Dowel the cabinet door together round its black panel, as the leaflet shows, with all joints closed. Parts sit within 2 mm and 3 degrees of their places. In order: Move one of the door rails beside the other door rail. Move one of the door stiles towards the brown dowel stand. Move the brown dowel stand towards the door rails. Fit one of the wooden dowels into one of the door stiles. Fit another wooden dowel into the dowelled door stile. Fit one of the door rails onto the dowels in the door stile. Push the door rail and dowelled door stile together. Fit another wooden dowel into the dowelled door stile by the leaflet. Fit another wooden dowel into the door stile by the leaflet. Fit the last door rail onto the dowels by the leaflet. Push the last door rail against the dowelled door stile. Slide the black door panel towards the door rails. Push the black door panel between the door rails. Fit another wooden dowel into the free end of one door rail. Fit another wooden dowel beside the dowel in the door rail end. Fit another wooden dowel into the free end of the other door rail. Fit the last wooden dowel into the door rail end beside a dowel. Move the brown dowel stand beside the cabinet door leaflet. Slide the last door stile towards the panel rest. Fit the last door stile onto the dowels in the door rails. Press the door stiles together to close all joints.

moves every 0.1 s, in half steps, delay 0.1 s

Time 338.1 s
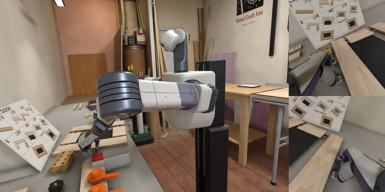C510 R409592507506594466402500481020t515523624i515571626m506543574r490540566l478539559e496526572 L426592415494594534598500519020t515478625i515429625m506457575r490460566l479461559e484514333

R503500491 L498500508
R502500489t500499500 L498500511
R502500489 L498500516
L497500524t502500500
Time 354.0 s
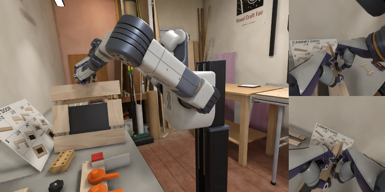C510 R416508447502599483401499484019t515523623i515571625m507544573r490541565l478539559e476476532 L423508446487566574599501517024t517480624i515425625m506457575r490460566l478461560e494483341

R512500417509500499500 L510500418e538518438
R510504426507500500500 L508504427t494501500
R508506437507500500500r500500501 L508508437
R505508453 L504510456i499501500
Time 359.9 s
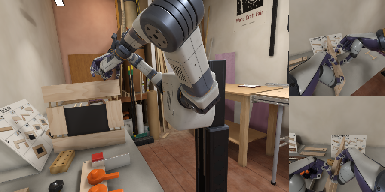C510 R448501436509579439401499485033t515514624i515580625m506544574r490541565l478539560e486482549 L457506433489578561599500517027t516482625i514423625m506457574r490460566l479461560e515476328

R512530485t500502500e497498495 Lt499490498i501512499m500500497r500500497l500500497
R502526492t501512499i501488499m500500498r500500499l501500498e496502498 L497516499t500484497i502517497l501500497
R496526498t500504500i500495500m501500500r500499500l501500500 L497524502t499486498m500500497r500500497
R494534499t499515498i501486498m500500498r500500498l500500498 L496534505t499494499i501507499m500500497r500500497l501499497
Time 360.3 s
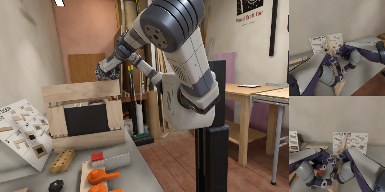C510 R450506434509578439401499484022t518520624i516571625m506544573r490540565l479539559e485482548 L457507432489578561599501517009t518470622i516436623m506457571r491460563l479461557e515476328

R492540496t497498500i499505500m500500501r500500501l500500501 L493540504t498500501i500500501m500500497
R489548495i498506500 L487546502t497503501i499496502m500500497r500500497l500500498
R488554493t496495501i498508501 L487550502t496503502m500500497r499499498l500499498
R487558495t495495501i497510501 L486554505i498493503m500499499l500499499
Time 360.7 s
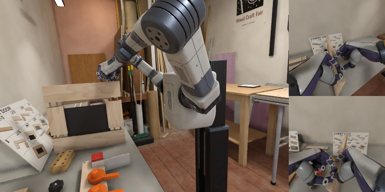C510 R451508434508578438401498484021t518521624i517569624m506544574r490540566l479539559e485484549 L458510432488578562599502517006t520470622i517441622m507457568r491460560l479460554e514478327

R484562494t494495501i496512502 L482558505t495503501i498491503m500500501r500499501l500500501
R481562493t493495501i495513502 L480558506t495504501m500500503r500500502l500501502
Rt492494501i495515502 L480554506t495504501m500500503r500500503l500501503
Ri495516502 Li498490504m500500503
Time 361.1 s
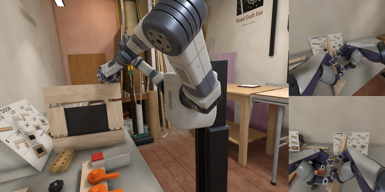C510 R451510434508577437401497484021t518520624i517568624m506544574r490540566l479539560e484485550 L458512432487577562599503516006t521471623i518442622m507457569r490459561l479460555e513479327

Rt491494501i494518501 Lt494504502r500500502l500500502
Rt490493501i493519501 Li497489504m500500502
R481552493t490489500i493524500 L481546508t494505501r500501502l501500501
R483538492t489487500i492526500 L484534506m500500502l501500501
R485522496t489486500i492527499e499486488 L488520503e499490510
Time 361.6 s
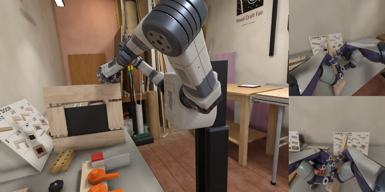C510 R451510434508577437401497483020t517521624i516569624m506544574r490540566l479539560e484485550 L458512432487577562599503516006t521471623i518442622m507457572r490460564l479460558e513479327

R489506498t489485500i492529499e503484491 L489510502e503488508
R488492501t491487499i494528498e504488495 L493502500e502490503
R465476509e498496497 L493502497
R440462514t502509499i502491501l500500499e491502497 L493504497499500498500
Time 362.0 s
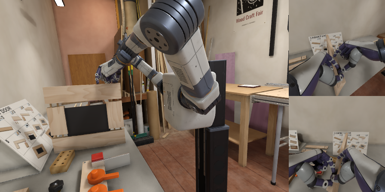C510 R448507434509579439401499484049t507507624i511599624m506544574r490540566l479539560e485483548 L458511432489578561599501516014t517476624i516438624m507457573r490460565l479460558e514477328

R431470508t508527497i505470501m500500497r500500497l500500497e483504490 Lt499505500i499487501
R432488495t507503500i504493501m500500501r499500500l500499500e477500480 Ll500500501
R432500485t504496501i502496500m500500501r500500501l500500501e473500475
R431502484i500501500e472502473
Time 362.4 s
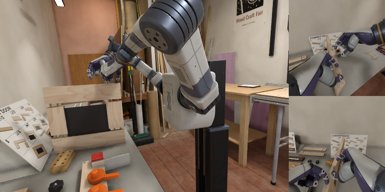C510 R435503434510579439401500484031t515517624i515584625m506543574r490540565l478539559e480484545 L458511432489578561599501516022t515481624i516430624m507457573r490460565l479460559e514477328

R434504484i500495500e472504473 Li499494501m500500501r500500501
R433502487e472504473 Lt499501500
R444502489e477504477 Li498492501r500500501
Re489502488 Li498492501
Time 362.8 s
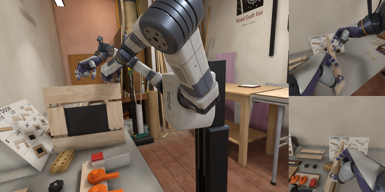C510 R422503431510579439401500484032t515515625i515579625m506544574r490540566l478539560e475484539 L458511432489578561599501516024t515481624i516429625m507457574r490460565l479460559e514477328

R491502497 Li498491501
Li498490501
Li498490501
Li498491501
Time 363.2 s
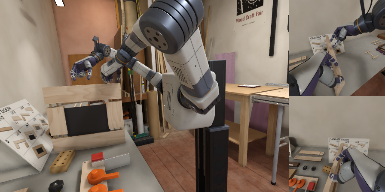C510 R421503431509579439401500484032t515514625i515579625m506544574r490540566l478539560e474484539 L458510432489578561599501516025t515482624i515426625m507457574r490460566l479460559e514477328

L497502499500500500500i498491501
L497502499
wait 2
Li499497500
R492500498 Li499498500
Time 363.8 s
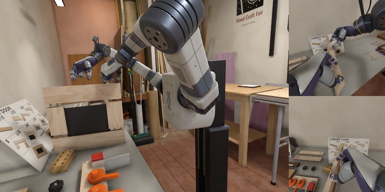C510 R421503431509579439401500484032t515514625i515579625m506544574r490540566l478539560e474484539 L458510432489578561599502516028t515482624i514421626m507457574r490460566l479460559e515477328

R471502493 L496506501i499499500
R453504488 L496508501499500496500i500500499
R444504485 L494510499i500501499
R442504486 L494512499499500496500i500502500
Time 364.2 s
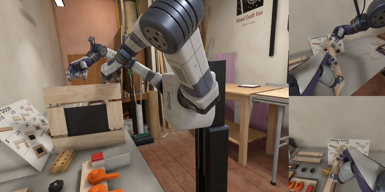C510 R413504429510579439401500484032t515514625i515579625m506544574r490540566l478539560e471485535 L457510432489578561599501516028t515482624i515422625m507457574r490460566l479460559e514477328

R439502485
R431502484e472508459 L498510501i499501500
R413502479e466510443 Li498502500
R405504477500500500500t500501500i500499500e462516434
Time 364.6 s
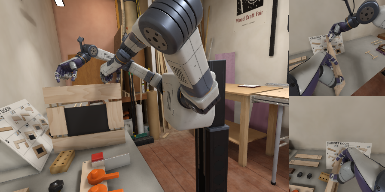C510 R399504426510579439401500484032t515514625i515579625m506544574r490540566l478539560e464487525 L457510432489578561599501516027t515482624i515422625m507457574r490460566l479460559e514477328

R419508480t501510499i501490499m500500499r500500499l501500499e468518442
R445512486t500501500i500499500m499500500r499500500l501500500e479514461 Li499503500
R475518495t501513498i501487498m500500498r500500498l500500499
R492518498t499498500i499502500m500500501r500500501l500500501 L501508502t500503500i499498500
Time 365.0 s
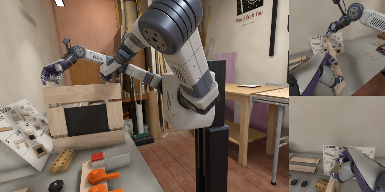C510 R387506423510579440401500483023t516520624i516573625m506544574r490540566l479539559e459491517 L457510432489578561599501516027t515482624i515424626m507457574r490460566l479460559e514477328

R498512501 L501502502
R498504501i499506501m500500501r500500501 L490494499i499498500
L458484492i499498500
L429478485i500499500
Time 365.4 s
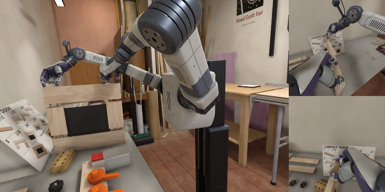C510 R387507423510579439401500484026t515518624i515575625m506543574r490540566l479539560e459491517 L452508431490579561599500516031t515485624i514421626m507457574r490460566l479460559e513478328

L426484483e477510508
R499502498 L431490484i501500500
L438492484
L441494484
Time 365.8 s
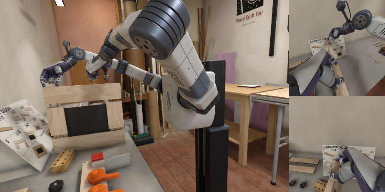C510 R387507423510579439401500484026t515518624i515575625m506543574r490540566l479539560e459491517 L438506428491579561599499516031t515485624i515421626m507457574r490460566l479460559e508480330

L439494485
Ri500501500 L438494484
L438494484e480504513
L441494484e480504516
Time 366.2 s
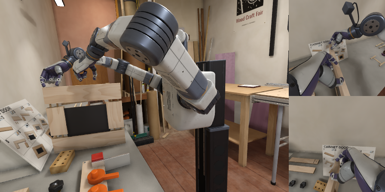C510 R387507423510579439401500484026t515518624i515575625m506543574r490540566l479539560e459491517 L427505425491579561599499516031t515485624i515421626m507457574r490460566l479460559e503483332

L439492485e477506516
L439494485
L439494485
L433494483
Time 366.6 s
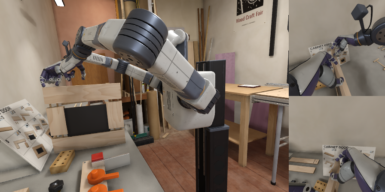C510 R387507423510579439401500484027t515518624i515575625m506543574r490540566l479539560e459491517 L415503422491579561599499516031t515485624i515421626m507457574r490460566l479460559e497485335

L414492480
L402500484t500498500i500502500
Ri499500500 L417514498t501490499i501510499m500500499r500500499e457516543
L445528511t500498500i500502500m500500501r500500501
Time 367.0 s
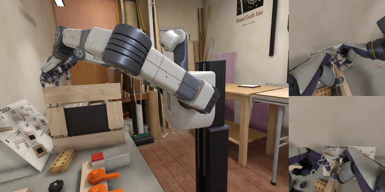C510 R387507423510579439401500484026t515518624i515575625m506543574r490540566l479539560e459491517 L398503420491579561599499516027t515482624i515424625m507457574r490460566l479460559e488489343

L473528513t501488498i501511498m500500499r500500499l500500499
R500506500 L490526509t500503501i500497500m500500501r500500501l500501501
R499516498 L497526502
R496526498 L496528501i499494501
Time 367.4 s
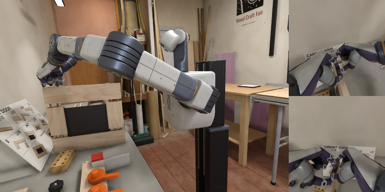C510 R387508423509579439401499484027t515518624i515575625m506543574r490540566l479539560e459491518 L394508422491578561599499516022t515479624i516427625m507457574r490460566l479461560e486491345

R494536499 L496532501
R493544497 L491540501
R491552497t499501500i499498500 L489548502i498498501
R489558495t499505499i500492499m500500499r500500498l500500498 L489556502t497503500
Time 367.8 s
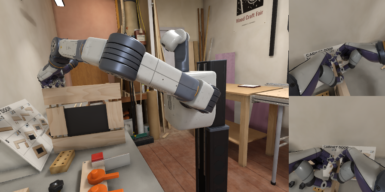C510 R387510423508578438401497484026t518520624i516579626m506543574r490540566l479539560e459493519 L394510422489578562599502516024t518479624i516425625m507457574r490460566l479461560e486492344

R488564493t498510498i500486498m500500497r500500497 L488564503
R487570492t497515497i500479496r500500497l501500497 L485570503t495505501
R484574491t497518496i501474495m500500497r500500497e493514497 L482576505t493507501e493512504
R484578491t496513497i500476495m500500497r500500497l501501497e495512496 L482578505t492508501i497502499e492510506
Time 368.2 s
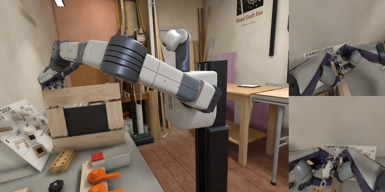C510 R387512423506577437401495485014t521531622i518576625m506543571r490540563l479539557e458495520 L394512421487577563599503516022t521476624i517422626m507457574r490460566l479461560e486494342

Rt495505499i499481497m500500497r500500497 L483576507t489510501i496503499
Rt495494502i497487499m500500497r500500497l500500498 Li495500499
Rt495490503i497491500m500500497r500500497l500500498 L483572507492498488500t492501501i497505499m500500499r500500499l500499499
Rt495488504i497494500m500500497l500500498 Lt494494499i498512498m500500497r500500497l501499498
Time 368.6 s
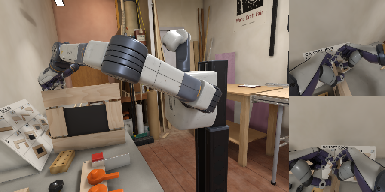C510 R386513423504577436401493485007t521537620i519575625m506544567r490540559l479540554e458495520 L395513421487576563599503516022t522475623i518420625m507457574r490460566l478461559e486494342

Rt494485504i496496500m500501498r500501498l500501498 Lt495489498i500518497r500500498
R489558491i496497500m500501500r499502500l500501500 L483560507t494492499i499516498r500500498
R492546491t494484504i496497500m500500502r500501502l500500502 L486542505t493502501i498509500m500500501r500500501
R494534492t494484503i496498500m500499504r500500503l500499503 L492526506t492514502i497501500m500500502r500500502l500500501
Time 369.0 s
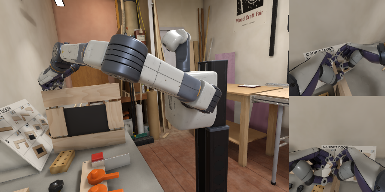C510 R386512423506577437401495485010t521535621i518575625m506544566r490542559l478541553e459494520 L394513421486577562598504517015t523469622i520423625m507457572r490460564l479460558e486493343

R498522494i497499500m500499504r500499503l501499503 L496510505t492516502i497498501m500500503
R502512496m500500503r500499503 L503492501t491518502i496497501
R503506498t495490502m500500502l500500502 L509474492t491517501
R502506499m500500502r500500502 L537466490t492513500i497499500
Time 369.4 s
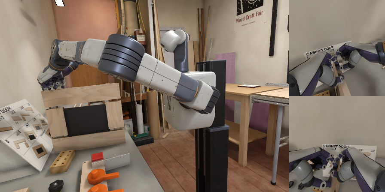C510 R387512423509578439401498484019t519526623i516576625m506544570r490540563l479540556e459493519 L394510421490579561599500517033t515486624i516420626m507457575r490460566l479460559e486492343

Rm500500502l500500502 L572468495t498502500i499501499e543470464
Rt497495501i499499500r500500501 L586480502t502496500e548470460
Rm500500501r500500501 L576494509t503494500e542476469
R500508500 L564504512
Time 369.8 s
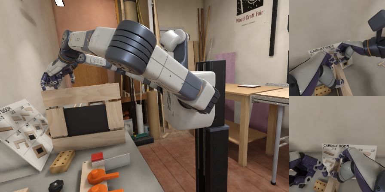C510 R387511422509579439401499484021t518523624i515575625m506543572r490540564l479540558e459493519 L409506421490579561599500517033t514487624i515422625m507457575r490460566l479460559e495486336

L559506516
L558504514
Rm500500501 L561504515
L561504515
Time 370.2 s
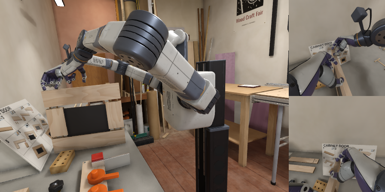C510 R387511423510579439401500484022t518522624i515574625m506543573r490540564l479540558e459493518 L422506424490579561599500517031t515486624i515421625m507457575r490460566l479460559e501484333

Rr500500501 L559504516e527484489
L559504516e528482491
L561504515
L561504515
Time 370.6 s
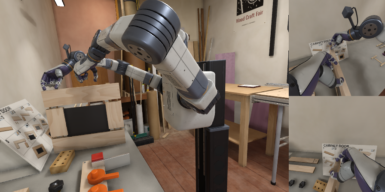C510 R387511423510579439401500484022t518522624i515575625m506543573r490540565l479540558e459493518 L436507427490579561599499517031t515486624i515421625m507457575r490460566l479460559e506481330

L561504515
L570504518
L584504521t500499500i500502500e534480494
L576508519t501496500i501505500m500500499e531480496
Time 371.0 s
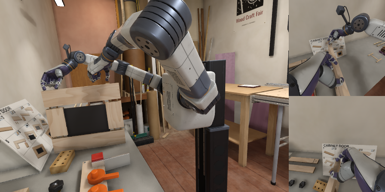C510 R387511423510579439401500484022t518522624i515575625m506543573r490540565l479540558e459493518 L451508431490579561599500517031t515485624i515422625m507457575r490460566l479460559e512478329

L556512515t501500500i500501500e521486498
L528518510t501493500i501506500
Rl500499500 L509520503t499500500i500500501
R498504501t497496500i499500500 L500516500t500494500i501506500
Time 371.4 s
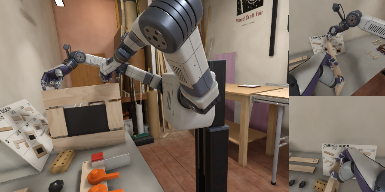C510 R387511423510579439401500484022t518522624i515575625m506543573r490540565l479540559e459493518 L457510432490579561599500517024t516481624i515427625m507457574r490460566l479460559e514477328

R501498502t497494500i499502500l500500501 L497510499t499501500i500498500m500500501
R525488505t498493500i500504500m500500501r500500501
R557480512t498494500e527476540 Lt497501500i499497500
R573478518e535472549 Lt496501500i499496500
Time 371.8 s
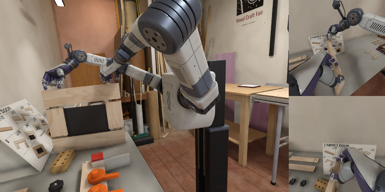C510 R394509424510579439401500484031t515515624i515578625m506543574r490540566l478539559e461491522 L457511432490579561599499516025t517481624i516427625m507457575r490460566l479460559e514477328

R570486518t500499500e534478547
R562494516 Lt495501500
R558498514 Lt495502500i499497500
R558498514 Lt495502500
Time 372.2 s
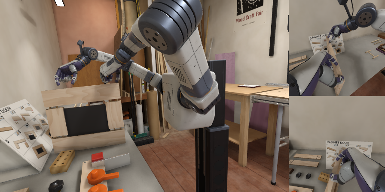C510 R406507427509579439401500484031t515515624i515579625m506543574r490540566l478539559e467487531 L457511432490579561599499516025t517481624i515425625m507457575r490460566l479460559e514477328

R558496514 Lt495502500
R559496516e527490533 Lt494502500
R558496514e528488531
R558496514e527492530
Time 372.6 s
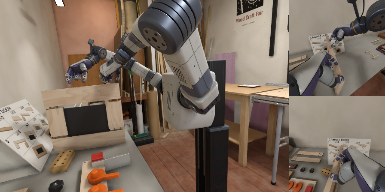C510 R420506430509579439401500484031t515515624i515579625m506543574r490540566l478539559e473485538 L457511432490579561599499517026t516481624i515424625m507457575r490460566l479460559e514477328

R559496516e527496530 Lt497500500i500501500
R559496516e527496530 Lt499495500i501506500m500500498r500499499l500500499
R559496516e528496527 Lt499490499i501510499m500500497r500500497l500500497
R574496517e533496531 Lt499491499m500500497
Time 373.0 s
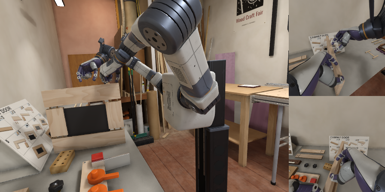C510 R433505433509579439401500484031t515515624i515579625m506543574r490540566l478539559e479484544 L457511432490579561599499516019t518477624i516430625m507457572r490460564l479460557e514477328

R594496518t500503500i500498500e539496536 Lt498495499i500504499m500500497r500500497
R590506509t500505500i500495500e533494528 Lt498501500i500499500m500500497r500500497l501499498
R566522494t500501500i500499500e517494510 Lt497503501i499497501m500500497l500499498
R536532485t500507499i500494499m500500499r500500499e504494499 Lt497505501i499496501m500500497r500499498
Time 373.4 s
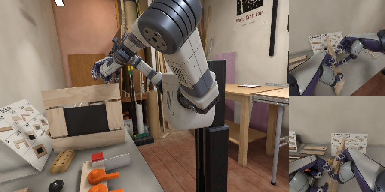C510 R449508434509579439401499484027t515518624i515576625m506543574r490540566l478539559e485483549 L457511432490579561599499517015t518474624i516431625m507456569r490460561l479460555e514477328

R513530487t499500500i499500500m500501500r499500500 Lm500500499r499499500l500501500
R502528492t500505500i500494500m500500499r500500499 L497514499m500500501r499499501l500501502
R498526497t500498501i500502501m500500501r500500501 L497524502t498505500i500496500m500500503r500500502
R496534498t498497501 L495536503r500500502
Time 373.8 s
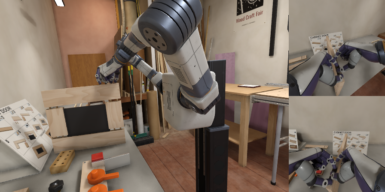C510 R450510433509578439401499484022t518521624i515573625m506543574r490540566l478539559e485483548 L457511432490578561599500517016t518475624i516430625m507457569r490459562l478460556e514477328

R492544496 L492546503t497506501i499496501m500500502r500500502l501500502
R490552492t496495501i499503500 L489552502m500500502
R487558492t494495500 L486558505r500500502
R487562492t493496500i498506500r500500499 L484564506
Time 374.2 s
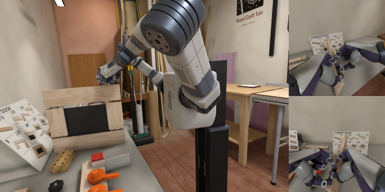C510 R450513433508578437401497484024t520519624i517571624m506543575r490540567l478540560e484485549 L457513432488577562599502517018t520478624i517433624m507457572r490459564l479460558e513479327

R486566490t491496500i497507501 L484568506m500500501e482504510
R484566491t490497500i496508501 L483566507
Rt489498500i496510502 Ll500500501
Rt488498500i495511502
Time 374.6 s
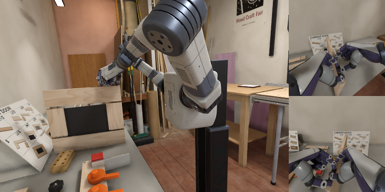C510 R450514433508577437401496484024t520517624i517570624m506543575r490540566l478540560e483486550 L457514432487577563599503517018t521479624i518434623m507457573r490459565l479460558e513479327

R483560490t487498500i495512502
Rt486499500i494514502
R483556490t485495500i494519502 L483554507
R484540491t484494500i494520502 L484538506
R488524493i494522501 L488524503
R489508495t484492499i494524501e503486491 L489512502
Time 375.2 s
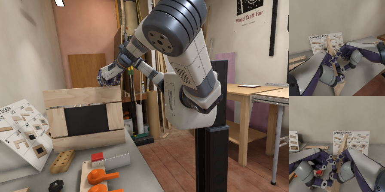C510 R451513433508577437401497484024t518518625i515571625m506543574r490540566l478540560e484485549 L458514432487577562599502517018t521478624i518433623m507457573r490459565l479460559e513479327

R484494501t485492498i495524499e504488495 L493506500
R466476513t488493498e500498500 L496504501
R446464517t499506499i501506499m500500499e493504500 L496506501
R435474508t510522498i504483502m500500497r500500498l501500498e484502491
